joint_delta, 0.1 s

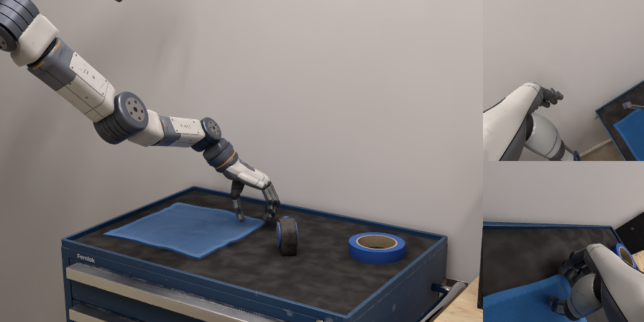R joints 38 19 -25 42 -5 -55 65, 562 -346 21, 1 -2 -100, 65 -76 2, 37, tips 15 21 125, 21 73 126, 4 73 125, -12 73 122, -28 76 110. L joints 111 -5 -71 64 67 -101 65, 488 -96 504, 0 0 -100, -100 0 0, 96, tips 15 12 123, 21 -106 124, 4 -106 125, -13 -107 122, -28 -104 102. Torso joints 845. Camera -861 -1299 611, 79 55 -26, 57 -82 -1

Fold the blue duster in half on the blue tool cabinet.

R505494498476494516507501t500499499i500501500m500499501r500500500l500500500 L500499500498500501499500
